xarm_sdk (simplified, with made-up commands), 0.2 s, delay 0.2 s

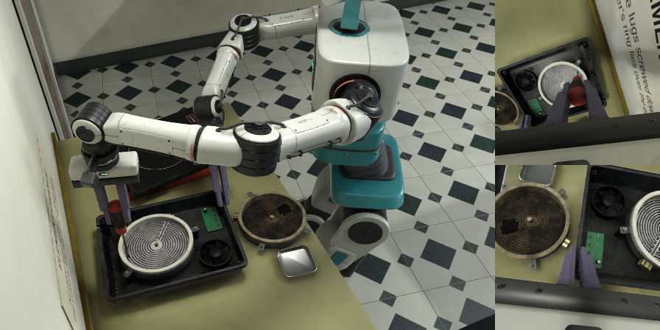R 358 229 56, -21 45 -87, 91 42 0, 8. L 549 459 225, 0 0 -100, 97 25 0, 27. Base. Camera 183 1137 1035, 9 -73 -68, -99 -12 0
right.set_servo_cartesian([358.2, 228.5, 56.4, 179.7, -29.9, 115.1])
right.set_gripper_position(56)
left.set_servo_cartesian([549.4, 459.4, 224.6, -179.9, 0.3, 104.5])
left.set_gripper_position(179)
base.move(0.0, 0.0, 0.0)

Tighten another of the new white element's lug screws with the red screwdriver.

right.set_servo_cartesian([358.0, 228.6, 56.4, 179.8, -29.9, 115.4])
right.set_gripper_position(41)
left.set_servo_cartesian([551.2, 482.3, 224.2, -180.1, 0.0, 147.0])
left.set_gripper_position(1)
